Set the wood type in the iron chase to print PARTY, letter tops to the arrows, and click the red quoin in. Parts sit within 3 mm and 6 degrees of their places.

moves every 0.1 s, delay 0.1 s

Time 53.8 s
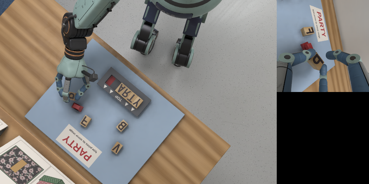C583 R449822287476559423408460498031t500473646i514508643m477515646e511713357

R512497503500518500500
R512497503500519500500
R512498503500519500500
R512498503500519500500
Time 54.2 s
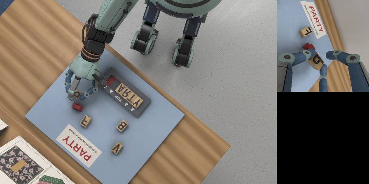C583 R453821288458559431411460519031t500473646i514508643m477515646e519710358

R512499503500519500500
R512498503499519500500
R512499503500519500500
R511499503500519500500
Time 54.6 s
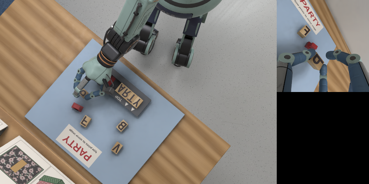C583 R459820290439559447421459546031t500473646i514508643m477515646e527708358

R511500503500519500500
R511500504500519499500
R511500504500519499500
R511501504500520500500
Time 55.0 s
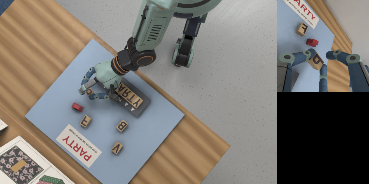C583 R463820292427559466436460566031t500473646i514508643m477515646e530709355

R511501503500520500500
R511501503500519500500
R511501503500518500500
R511502504500519500500
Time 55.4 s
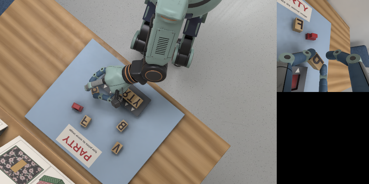C583 R468820294421559485455459579031t500473646i514508643m477515646e531711350

R512502503500519500500m505491497
R512502503500519500500
R511502503500519500500
R511502503500519500500
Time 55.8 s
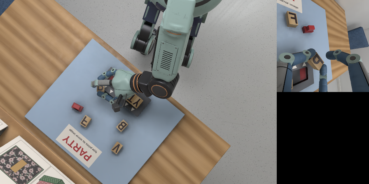C583 R473820296419559507478459589031t500473646i514508643m477514646e532714344

R511502503500519500500
R511502503500519500500
R510503503500518500500
R510504503500518500500
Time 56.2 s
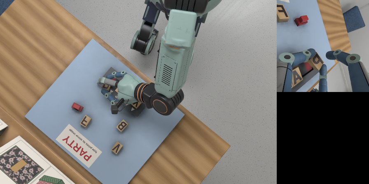C583 R478821298425559532507459591031t500473646i514508643m477514646e532720335

R510504502500517499500
R509504502500515499500
R506505502500512500500
R504505502500508500500
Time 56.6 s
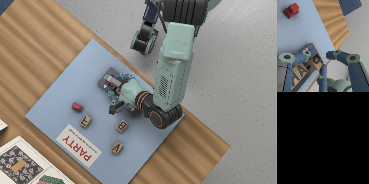C583 R483823300436559549528459587031t500473646i514508643m477514646e531724329

R502503501500504500500
hold
hold
R498501501500501499500
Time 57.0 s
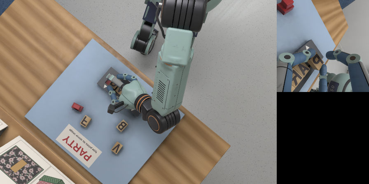C583 R484824300438559552533459585031t500473646i514508643m477514646e531725328

R497503501499502498500
R498509501
R499515500
R500514499
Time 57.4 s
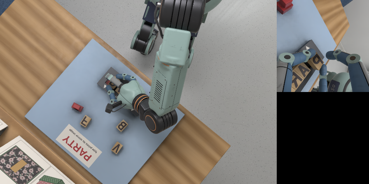C583 R483827301440560553534459585031t500473646i514508643m477514646e530727327

R500509499
R501506500
R501505500
R501504499
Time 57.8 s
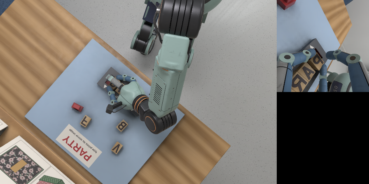C583 R483831301440560553534460585031t500473646i514508643m476514646e530729325

R502503498
R502502498
R502501498
hold
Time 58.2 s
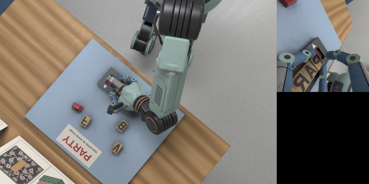C583 R484832300440560553534460585031t500473646i514508643m476514646e530729324

hold
Rt500504499m504494498
Rt500501499m501498499
Rt500499500i501501500m499501500
Rt500497500i503502500m497501500
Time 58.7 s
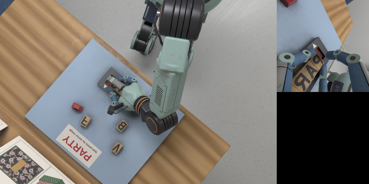C583 R484832300440560553534460585033t500472646i514508643m476515646e530729324

Rt500496500i504503500m496502500
hold
Rt500499500i505503501m499500500
Rt500499500
Rt500496500i507504501m498501500
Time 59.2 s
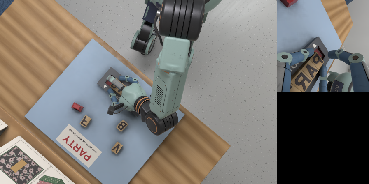C583 R484832300440560553534460585040t500469646i518511643m472517646e530729324

R500496500t500495500i508504502
R500491500t500495501i508504502
R498487500500497500500t500498501i506503502
R496486498500493500500t500504500i500500501m503498500
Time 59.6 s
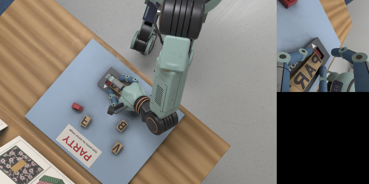C583 R484830300440560553534460585051t500465646i526515645m471517646e530728325

R495487497500489500500t500505500i498499501
R493489496500486500500t500502500i500500501m501499500
R491492496500484499500t500503499i496497499m504497499
R489494495499482499500t500501500i499500500m499500500
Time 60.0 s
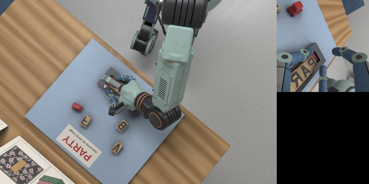C583 R481824298432561541518460590047t500468647i527516647m473516646e532722332

R489495494499481499500t500504499i495497498m504498499
R490496494500480500500t500506499i492496498m507496498
R490497494500480500500t500499500i501500500m499501500
R489497495499481499500t500498501m498501501
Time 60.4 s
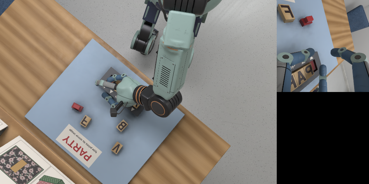C583 R477823295425562523494460591039t500472646i523513645m476514645e532718337

R489498495499481499500
R489498495500481499500
R489499494500481500500i501501501
R489499494500481500500
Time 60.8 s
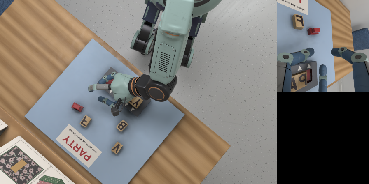C583 R472822292422563500468461586044t500470647i526514646m474515646e531714345

R489500495500481499500
R489500495500481499500
R489500494500481499500
R489500494500481499500
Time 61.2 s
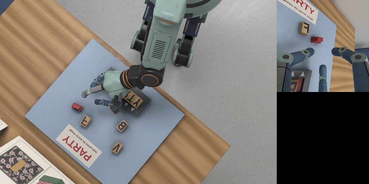C583 R466822288427564475442461571044t500470647i526515647m474515646e529710352

R489501495500481500500
R488501494500480500500
R488502494500480499500
R489502494500481499500
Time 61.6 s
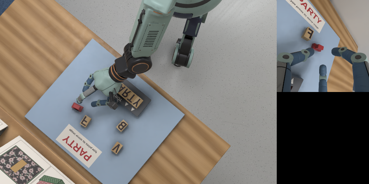C583 R462822285438565456423462552044t500470647i526515647m474515646e526710355

R489502494501481500500
R489503493501480500500
R490505494500482500500
R491506495500484500500
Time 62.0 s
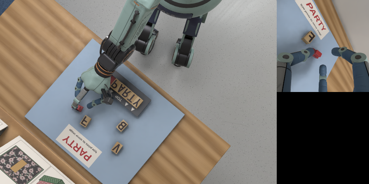C583 R457824282453566441412462528044t500470647i526515647m474515646e520711354

R493506496501487500500
R496506497501490500500
R498504498500494500500
hold
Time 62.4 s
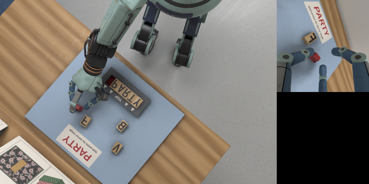C583 R455826281464566434408462513044t500470647i526515647m474515646e516713353

hold
hold
hold
R496506497
R493513494500499500500i499499500
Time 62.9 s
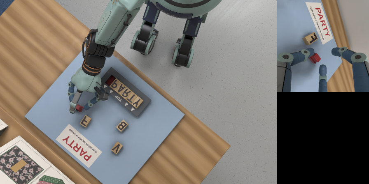C583 R455827280464566434408462512044t500470647i526515647m474515646e515714352

R493515495t500504499i495497498m504498499
R495512497500499500500t500505500i495497500m503498500
R498509499t500507500m508495500
R500507500t500504501i497498501m503498501
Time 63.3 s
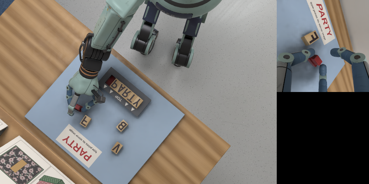C583 R452832278465566433408462510038t500473646i523513646m476514646e511717349

R500504500t500505500i496498500m503498500
Rt500501499i498499499
Rt500505498i494496497m506496497
R500499500t500507497i491495496m510495496
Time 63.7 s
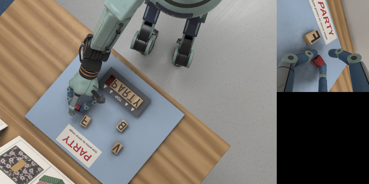C583 R452834278466566433408462510029t500478646i519511646m480511646e510718348

R501494500500499500500m509495497
R503489502500496500500m506494498
R505486505500493500500i499499500m503493498
R507486507500489500500
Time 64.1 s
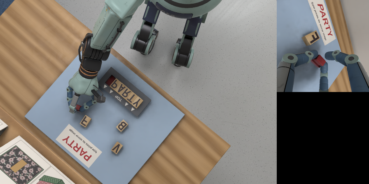C583 R453831279468566432408462507020t500479646i511506643m485512646e512716351

R510488509500485500500m502492498
R512491510500483500500
R512492511500483500500
R512493511500482499500
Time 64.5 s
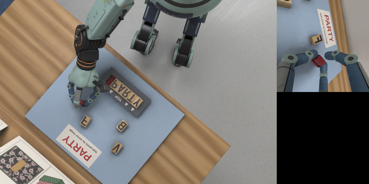C583 R458826283483566426409462487020t500479646i512506643m484511646e512713355

R512495510501482499500
R512496510501482500500
R512496510500482500500
R512497511500482500500m502492498
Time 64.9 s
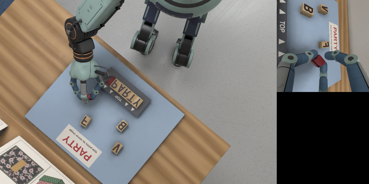C583 R464823287504566425415462463020t500479646i512506643m484511646e510713358

R512498511500482500500
R512498510500482500500
R512498510500482500500
R512499510500482500500
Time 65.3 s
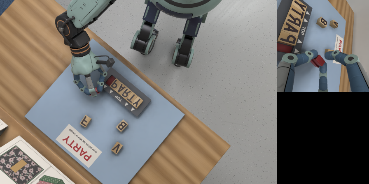C583 R470822292523566429428462441021t500478646i512506643m483511646e507714358

R512499510501482499500
R512500510501482499500
R512501510500483500500
R511501510500483500500
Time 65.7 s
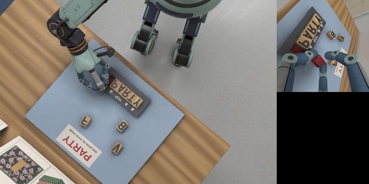C583 R475822296540566437444463426021t500478646i512506643m483511646e505716358

R511502509500483500500
R510503508500485500500
R508505506500489500500
R505506504500492500500
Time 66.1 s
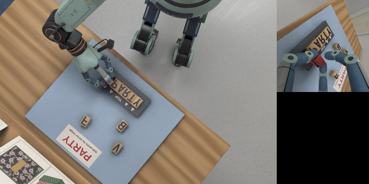C583 R480823301555566449465462414021t500478646i512506643m483510646e502718356

R503504502
hold
hold
hold
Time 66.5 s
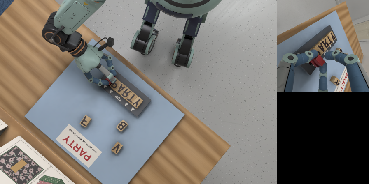C583 R482824302557566451469462413021t500478646i512506643m483510646e501719355

R499501499505500498500
R498502499509501497500
R498506499507502498500
R499509500
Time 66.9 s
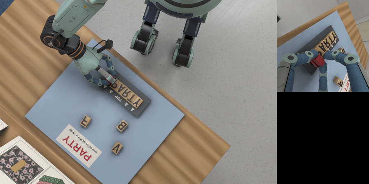C583 R481826302559569457467471410021t500478646i512506643m483510646e500720354

R500509499
R501506498
R502504498
R502503499
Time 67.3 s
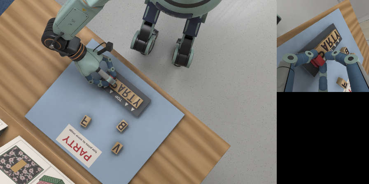C583 R482828301558569457467471410021t500478646i512506643m483510646e499721353

R501504500
R500505500
R500505500
R500505500
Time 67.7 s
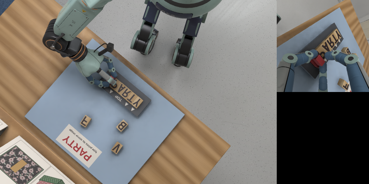C583 R482830301558569457467471410021t500479646i512506643m483510646e498722352

R500505501t501508497m502492498
R500504501
hold
Rt501505498
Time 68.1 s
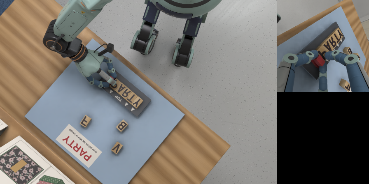C583 R482832301558569457467471410020t500480646i512506643m483511646e497723352

hold
hold
R501504501t501508497i497499499m505490496
R501508501t501508497m506490496
R501511501t501507497m505489496
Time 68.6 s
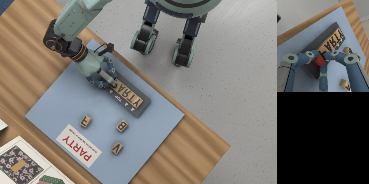C583 R482832302558569456467471410018t500481646i511506643m484512645e497723352

R501513501m508492496
R501515500
R501516500
R501518499
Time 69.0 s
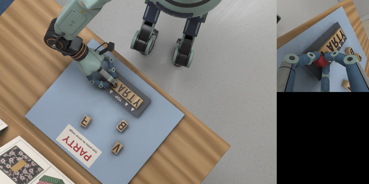C583 R482833303558568456466471411016t500485643i510506643m486517644e496723352

R501518498
R501518497
hold
hold
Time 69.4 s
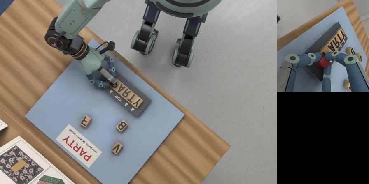C583 R482834303558568455465471411017t500488641i511507643m487520643e496724352

R499510495t500496503i500499500m503485500
R498503494t500495503i502500500m501486500
R498498494t500495503m500488500
R499495496t500497502i503502501m499491500
R500494497i503502501m500495500
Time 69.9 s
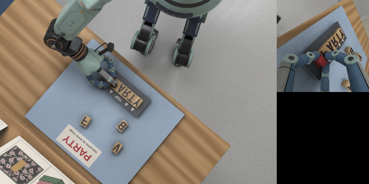C583 R482833302558569456466472410020t500481645i512507644m485513645e497723352

R500494499t500501500m501498500
R500495500i502501501
Rt500501500i502501501
hold
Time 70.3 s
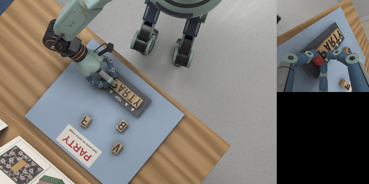C583 R482831301558569457467471410024t500479646i515509645m483512646e498722352

hold
Rm501499500
Rt500501500i499500500m499500500
Rt500498500i501501500m498501500
Rt500496500i503502500m497502500
hold
Rt500498500i503502500m497501500
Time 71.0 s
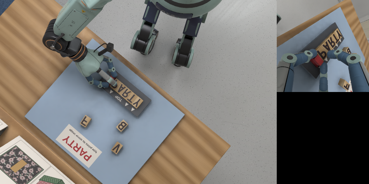C583 R482830301558569457467471410030t500475647i518511645m480514647e498722352

Ri503502501m498500500
Ri503501501m498499500
R500498500t500488500i512507501m489505500
R500493500i512507501m489505500
R499488501
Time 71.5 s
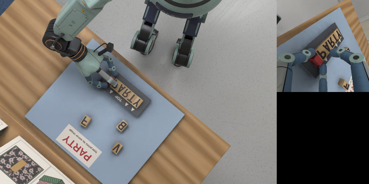C583 R482829301558569457467471410050t500466647i527516646m472517647e499721353

R498484502t500489500i512506500m489506500
R496479506
R492474511
R487471517i503502500
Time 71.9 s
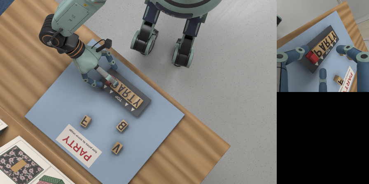C583 R480822303558569457467471410071t500457647i537521647m463522647e501719355

R483470523
R484474524
R487482519
R491490512
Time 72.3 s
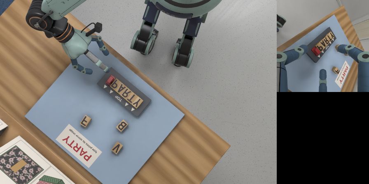C583 R473809313558569456467471410074t500455647i539522647m461523647e504715362

R496496505
hold
hold
R500500500
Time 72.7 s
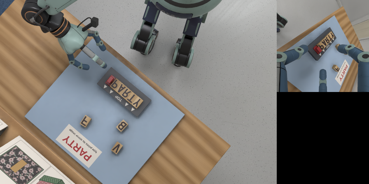C583 R472808315558569457467471410074t500455647i539522647m461523647e504715362

hold
hold
hold
hold
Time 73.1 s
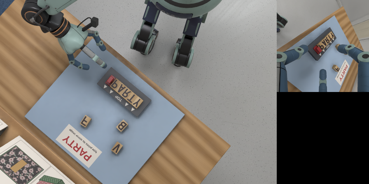C583 R472808315558569457467471410074t500455647i539522647m461523647e504715362

hold
hold
hold
hold
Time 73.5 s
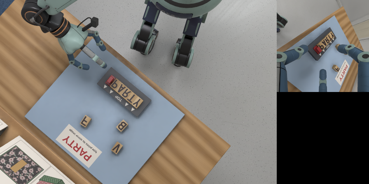C583 R472808315558569457467471410074t500455647i539522647m461523647e504715362

done
